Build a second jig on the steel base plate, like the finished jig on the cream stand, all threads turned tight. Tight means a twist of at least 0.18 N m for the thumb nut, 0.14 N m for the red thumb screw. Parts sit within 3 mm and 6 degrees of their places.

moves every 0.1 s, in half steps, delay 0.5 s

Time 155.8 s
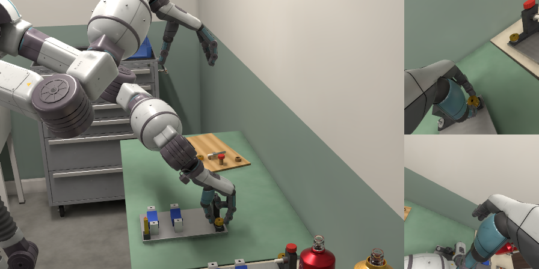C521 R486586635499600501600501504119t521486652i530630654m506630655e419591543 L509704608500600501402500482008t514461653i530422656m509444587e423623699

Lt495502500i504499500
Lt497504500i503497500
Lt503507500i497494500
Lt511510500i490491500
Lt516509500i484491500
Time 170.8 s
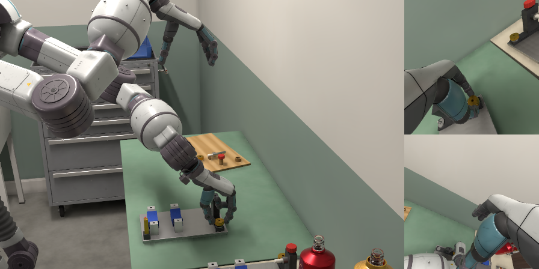C521 R486586635499600501600501504119t521486652i530630654m506630655e419591543 L509704609500600501402500482011t521464653i523421655m509444587e423623699

Lt497486498i505515497
Lt498485498i504515497
Lt499485498i501515496
Li500514496
Lt496498500i503502500
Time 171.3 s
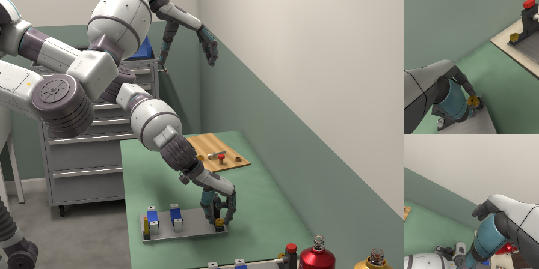C521 R486586635499600501600501504119t521486652i530630654m506630655e419591543 L509704608500600501402500482008t514462653i530422656m509444587e423623699

Lt495502500i504499500
Lt496503500i503498500
L500502500t501506500i498495500
Lt509509500i491491500
Lt516510500i485491500
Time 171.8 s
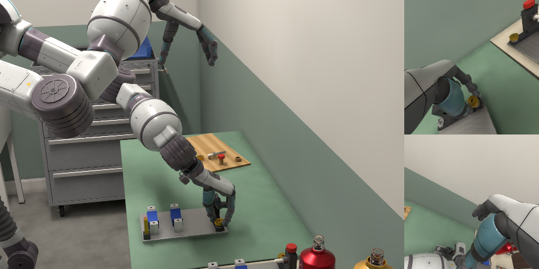C521 R486586635499600501600501504119t521486652i530630654m506630655e419591543 L509704608500600501402500482000t505456653i539428656m509444587e423623699

Lt516507500i486494500
L500500500t510500499i491501499
Lt505492498i497509498
Lt502487498i500513498
Lt499488498i502513498
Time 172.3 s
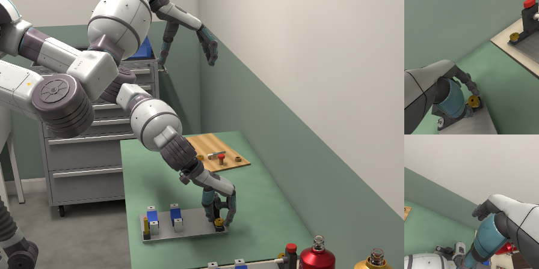C521 R486586635499600501600501504119t521486652i530630654m506630655e419591543 L509704609500600501402500482013t511465653i532419656m509444587e423623699

Lt498489498
Lt497489498i503512497
Lt497488498i505513497
Lt496487498i506514497
Lt496486498i505514496
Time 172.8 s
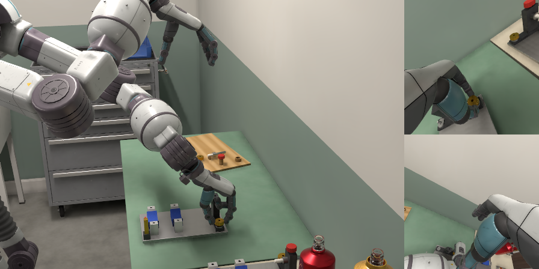C521 R486586635499600501600501504119t521486652i530630654m506630655e419591543 L509704609500600501402500482011t521464653i523421656m509444587e423623699

Lt497485498i504515496
Lt499485498i503515496
Lt501486498i501515496
Lt497498500i503504500
Lt495501500i503500500
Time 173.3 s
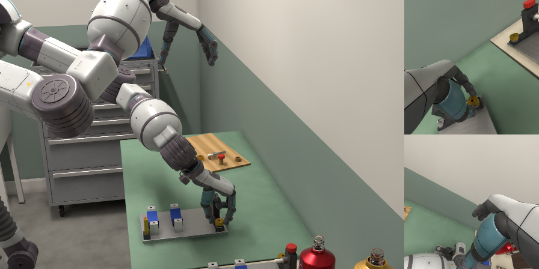C521 R486586635499600501600501504119t521486652i530630654m506630655e419591543 L509704608500600501402500482007t513461653i532423656m509444587e423623699

Lt495502500i504499500
Lt499504500i501496500
Lt506508500i494492500
Lt514510500i487491500
Lt517508500i484493500
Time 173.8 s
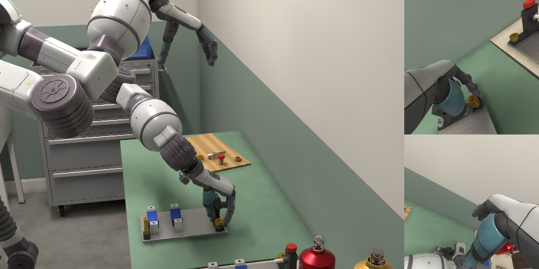C521 R486586635499600501600501504119t521486652i530630654m506630655e419591543 L509704609500600501402500482001t505457653i540428656m509444587e423623699

Lt512503500i488498500
Lt506495499i494506499
Lt503488498i499512498
Lt502487497i501513497
Lt499489498i502512497
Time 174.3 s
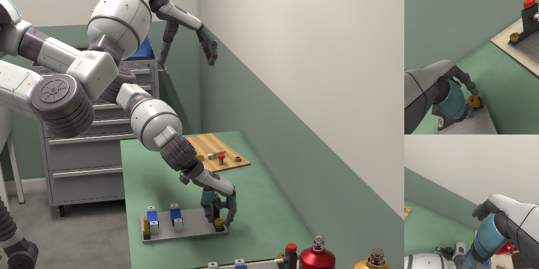C521 R486586635499600501600501504119t521486652i530630654m506630655e419591543 L509704609500600501402500482015t515467653i529418656m509444587e423623699

Lt498489498i504512497
Lt497488498i505513497
Lt496487498i505513497
Lt496486498i505514497
Lt497485498i505515497
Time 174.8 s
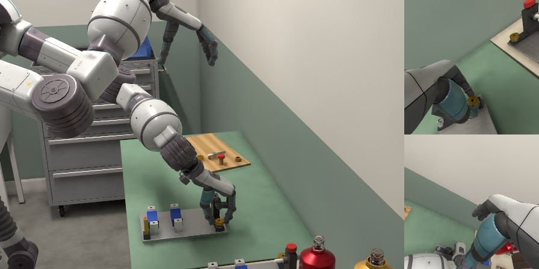C521 R486586635499600501600501504119t521486652i530630654m506630655e419591543 L509704609500600501402500482011t521464653i523421656m509444587e423623699

Lt498485498i504515496
Lt500485498i502515496
Li499514496
Lt496500500i503502500
Lt495502500i504499500
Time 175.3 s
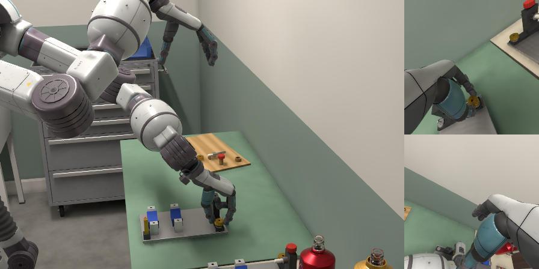C521 R486586635499600501600501504119t521486652i530630654m506630655e419591543 L509704608500600501402500482006t511460653i533424656m509444587e423623699

Lt497504500i503497500
Lt503507500i497494500
Lt511510500i489491500
Lt516509500i484491500
Lt514505500i486496500
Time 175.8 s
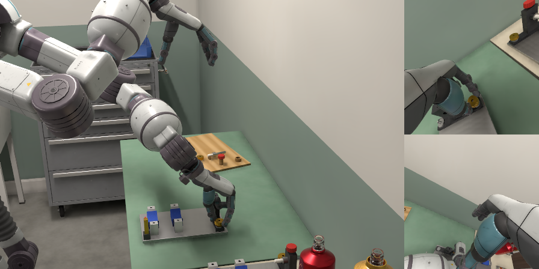C521 R486586635499600501600501504119t521486652i530630654m506630655e419591543 L509704609500600501402500482000t504457653i541428656m509444587e423623699

Lt509498499i493503499
Lt504491498i498510498
Lt502487498i501513498
Lt499488498i502513497
Lt498489498
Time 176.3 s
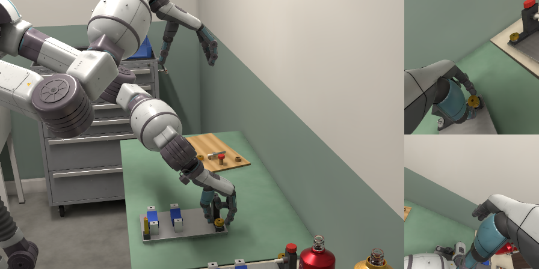C521 R486586635499600501600501504119t521486652i530630654m506630655e419591543 L509704609500600501402500482016t518467653i526417656m509444587e423623699

Lt497489498i504512497
Lt496488498i504513497
Lt496487498i505514497
Lt496486498i505514497
Lt497485498i504515496
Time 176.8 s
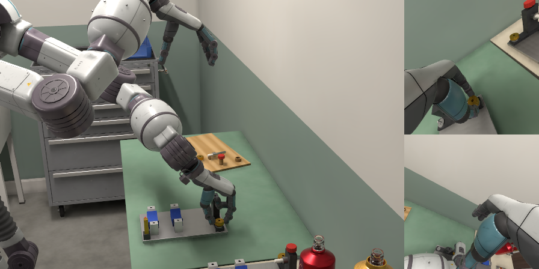C521 R486586635499600501600501504119t521486652i530630654m506630655e419591543 L509704609500600501402500482010t520463653i524421656m509444587e423623699

Lt499485498i503515496
Lt501486498i501515496
Lt496498500i503503500
Lt495501500i504500500
Lt495503500i503498500
